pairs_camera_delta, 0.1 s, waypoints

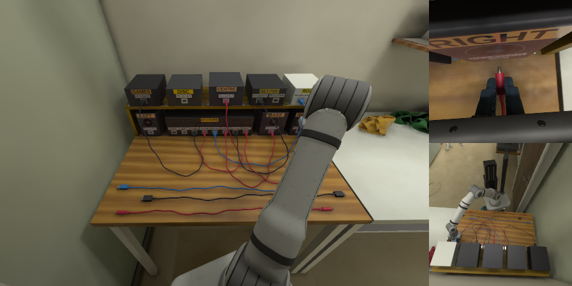R 429 -41 873, -1 46 89, 100 0 1, 11. Base. Head -21 41. Camera 1359, 0 -76 -66

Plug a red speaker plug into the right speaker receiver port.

position x=+0 y=-7 z=+7 rotation rx=-0.1 ry=+0.2 rz=+0.1 grip=-11 | base forward=-1 left=+0 turn_left=+0.0 | head pan=+0.4 tilt=+0.1
